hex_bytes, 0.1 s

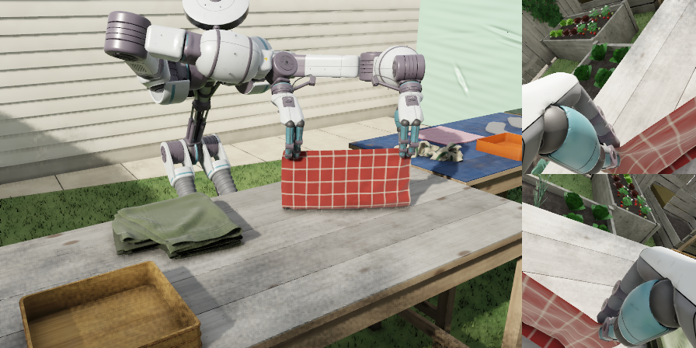R 86 392 1311, 0 100 4, 9 4 -100, 0, tips 19 49 155, 30 64 155, 6 63 156. L 416 397 1319, 0 100 3, 3 -3 100, 0, tips 20 -47 154, 29 -65 155, 7 -62 155. Base. Camera 1383, -1 33 94, 100 2 0

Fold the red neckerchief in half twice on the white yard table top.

8067B780C800800800FFF80080080080080080080080080080984C80F800800800FFF800800800800800800800800800800800800
